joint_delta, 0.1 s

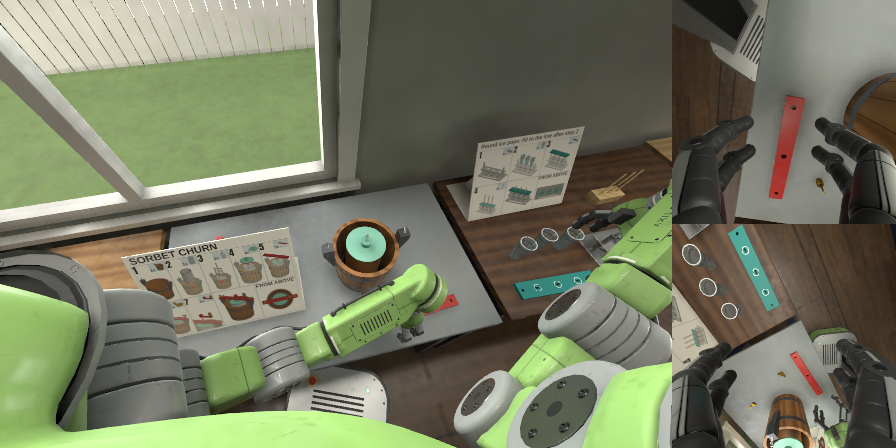R joints 40 6 86 24 113 155 -101, 438 -499 363, 1 -1 -100, -100 10 -1, 118, tips 18 -67 147, 18 67 147, -18 67 147, -18 -66 147. L joints -56 -13 49 61 139 120 48, 302 -128 110, 1 0 -100, 84 55 1, 68, tips 19 42 146, 18 -42 147, -18 -42 146, -18 42 147. Torso joints 848. Base. Head 9 57. Camera 89 18 881, 54 8 -84, 15 -99 1

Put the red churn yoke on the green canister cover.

R499511487499502497503501t500500500i500500500m500500500r500500500 L503511497489501502496501t500500500i500500500m500500500r500499500 B536474500 E500500
